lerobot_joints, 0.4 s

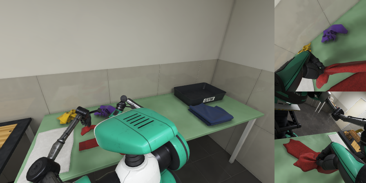R joints 75 41 -39 97 103 -101 -54, 494 -137 112, -1 2 -100, -28 96 2, 0, tips 14 40 125, 21 51 126, 3 51 125, -12 47 122, -28 49 110. L joints 93 21 -64 83 52 -79 37, 657 7 111, 2 -1 -100, -95 31 -2, 0, tips 13 -40 125, 22 -51 126, 2 -50 125, -13 -47 121, -28 -49 109. Torso joints 143. Base. Camera -164 196 774, 70 -56 -45, -62 -78 1
{"right_j1.pos": 74.5, "right_j2.pos": 40.7, "right_j3.pos": -38.7, "right_j4.pos": 96.6, "right_j5.pos": 102.7, "right_j6.pos": -101.0, "right_j7.pos": -53.9, "right_grip.pos": 0, "right_thumb_x.pos": 13.7, "right_thumb_y.pos": 40.0, "right_thumb_z.pos": 125.0, "right_index_x.pos": 21.0, "right_index_y.pos": 51.4, "right_index_z.pos": 126.0, "right_middle_x.pos": 3.3, "right_middle_y.pos": 51.0, "right_middle_z.pos": 125.2, "right_ring_x.pos": -12.4, "right_ring_y.pos": 47.4, "right_ring_z.pos": 121.8, "right_little_x.pos": -27.7, "right_little_y.pos": 48.6, "right_little_z.pos": 109.6, "left_j1.pos": 92.7, "left_j2.pos": 20.6, "left_j3.pos": -63.7, "left_j4.pos": 82.7, "left_j5.pos": 51.5, "left_j6.pos": -79.0, "left_j7.pos": 37.0, "left_grip.pos": 0, "left_thumb_x.pos": 13.2, "left_thumb_y.pos": -39.7, "left_thumb_z.pos": 124.6, "left_index_x.pos": 21.9, "left_index_y.pos": -50.6, "left_index_z.pos": 125.8, "left_middle_x.pos": 1.5, "left_middle_y.pos": -50.0, "left_middle_z.pos": 125.3, "left_ring_x.pos": -12.7, "left_ring_y.pos": -47.2, "left_ring_z.pos": 121.3, "left_little_x.pos": -28.0, "left_little_y.pos": -49.0, "left_little_z.pos": 109.1, "t1.pos": 143.3, "forward.pos": 0.0, "left.pos": 0.0, "turn_left.pos": 0.0}

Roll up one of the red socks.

{"right_j1.pos": 69.4, "right_j2.pos": 44.2, "right_j3.pos": -37.0, "right_j4.pos": 108.2, "right_j5.pos": 104.1, "right_j6.pos": -97.7, "right_j7.pos": -47.6, "right_grip.pos": 0, "right_thumb_x.pos": 19.9, "right_thumb_y.pos": 77.9, "right_thumb_z.pos": 104.6, "right_index_x.pos": 18.8, "right_index_y.pos": 27.9, "right_index_z.pos": 114.4, "right_middle_x.pos": 4.7, "right_middle_y.pos": 41.1, "right_middle_z.pos": 120.0, "right_ring_x.pos": -12.4, "right_ring_y.pos": 47.5, "right_ring_z.pos": 121.7, "right_little_x.pos": -27.6, "right_little_y.pos": 48.5, "right_little_z.pos": 109.6, "left_j1.pos": 89.3, "left_j2.pos": 27.6, "left_j3.pos": -62.5, "left_j4.pos": 96.3, "left_j5.pos": 51.4, "left_j6.pos": -82.9, "left_j7.pos": 41.8, "left_grip.pos": 0, "left_thumb_x.pos": 20.1, "left_thumb_y.pos": -76.8, "left_thumb_z.pos": 104.8, "left_index_x.pos": 18.3, "left_index_y.pos": -27.7, "left_index_z.pos": 114.1, "left_middle_x.pos": 4.8, "left_middle_y.pos": -39.2, "left_middle_z.pos": 119.4, "left_ring_x.pos": -12.7, "left_ring_y.pos": -47.2, "left_ring_z.pos": 121.3, "left_little_x.pos": -27.9, "left_little_y.pos": -49.7, "left_little_z.pos": 109.1, "t1.pos": 143.4, "forward.pos": 0.0, "left.pos": 0.0, "turn_left.pos": 0.0}
